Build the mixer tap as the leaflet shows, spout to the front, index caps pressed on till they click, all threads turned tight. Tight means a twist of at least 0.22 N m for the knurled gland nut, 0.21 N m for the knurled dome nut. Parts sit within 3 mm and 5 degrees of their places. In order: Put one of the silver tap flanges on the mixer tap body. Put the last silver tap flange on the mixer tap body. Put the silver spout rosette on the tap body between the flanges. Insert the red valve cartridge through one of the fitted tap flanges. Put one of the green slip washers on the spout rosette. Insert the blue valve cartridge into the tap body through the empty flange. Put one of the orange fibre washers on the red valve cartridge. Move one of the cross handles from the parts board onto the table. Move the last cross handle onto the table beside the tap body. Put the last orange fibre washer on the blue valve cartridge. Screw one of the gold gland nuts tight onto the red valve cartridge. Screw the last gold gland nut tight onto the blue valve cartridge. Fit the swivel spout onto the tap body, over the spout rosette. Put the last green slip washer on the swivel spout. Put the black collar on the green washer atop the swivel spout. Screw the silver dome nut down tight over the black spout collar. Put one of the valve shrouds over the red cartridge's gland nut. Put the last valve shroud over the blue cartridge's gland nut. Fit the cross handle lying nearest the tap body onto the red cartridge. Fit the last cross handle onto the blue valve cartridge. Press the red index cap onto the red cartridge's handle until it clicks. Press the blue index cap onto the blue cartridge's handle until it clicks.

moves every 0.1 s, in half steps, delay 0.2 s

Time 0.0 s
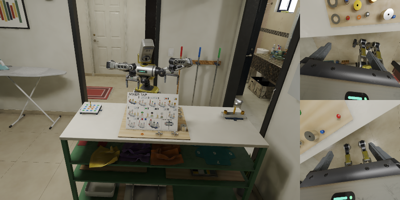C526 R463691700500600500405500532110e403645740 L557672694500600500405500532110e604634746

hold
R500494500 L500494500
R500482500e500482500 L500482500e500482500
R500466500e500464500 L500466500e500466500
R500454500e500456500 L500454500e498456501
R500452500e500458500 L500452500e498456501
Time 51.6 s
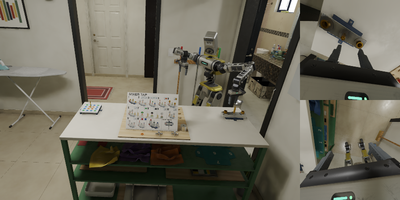C526 R597670765500600500459500591110e585624836 L686697647500600500402500482052e739629693

L435496516500522500500
L455498510500516500500
L478498507
L492500503
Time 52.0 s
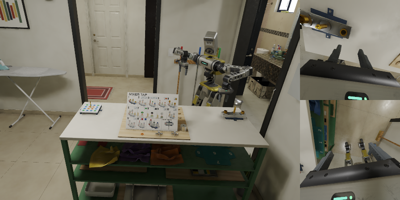C526 R597670765500600500459500591110e585624836 L671696650500600500400500500052e732637688

hold
hold
B501500499
B504500492
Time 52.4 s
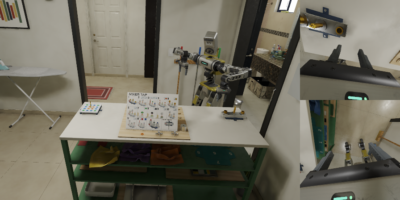C526 R597670765500600500459500591110e585624836 L670696651500600500400500500052e732638687

B511500479
L497500500 B520499464
R496502501 L494500499 B528499451
B534498441
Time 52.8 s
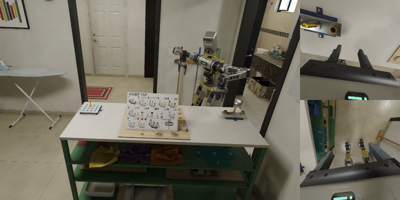C526 R590670769500600500465500594110e583624840 L656696650500600500400500506052e720638683

L496500501500502500500 B537498434
R498500501 B539498430
B539497429
B538497431
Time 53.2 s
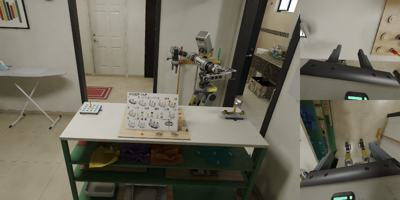C526 R569670784500600500483500599110e576624855 L610696654500600500404500526052e680639674

B535498437
B530499446
L503500498 B523499458
B515499472
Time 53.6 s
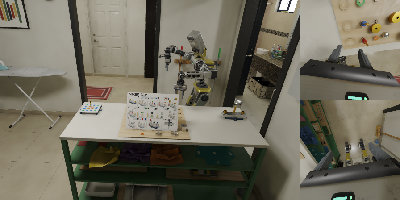C526 R550670804500600500504500600110e572624871 L563696668500600500411500546052e639639673

B507500486
R503498498 L506500498
hold
L502500499
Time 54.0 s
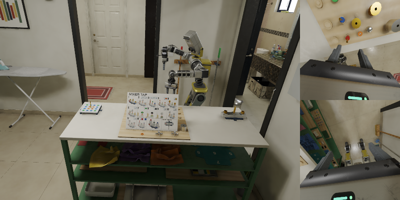C526 R547670808500600500508500600110e572624876 L556696672500600500413500549052e628638674

L498500501500498500500
hold
hold
L502518499500500500479
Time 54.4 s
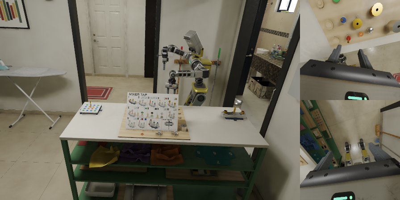C526 R548670808500600500508500600110e572624875 L557696672500600500412500548052e629638674

L503540498
L505564496
L506578495
L505584496
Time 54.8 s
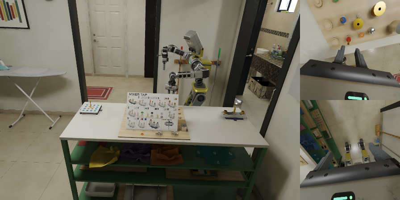C526 R548670808500600500508500600110e572624875 L557704671500600500412500548031e628638674

L502580496
L500562497
L502542499
L503522500
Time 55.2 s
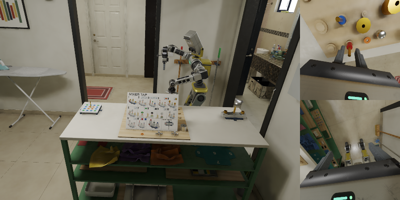C526 R548670808500600500508500600110e572624875 L558722670500600500412500548031e626642674

L500506500
hold
hold
L500498500500500500482
hold
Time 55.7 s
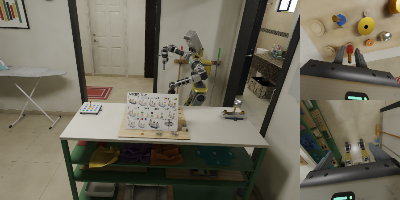C526 R548670808500600500508500600110e572624875 L558724671500600500412500548031e625643674

hold
hold
L500500500500500500492
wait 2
L500482500
L502460499
L515440489500496500500
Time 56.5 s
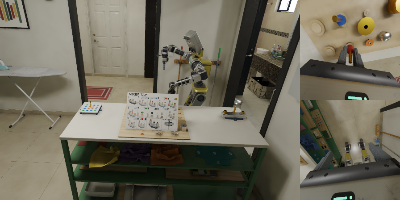C526 R548670808500600500508500600110e572624875 L558723671500600500412500548019e626642674

L531432478500488500500
L554438458500478500500
L573452444500470500500
L580460436500468500500
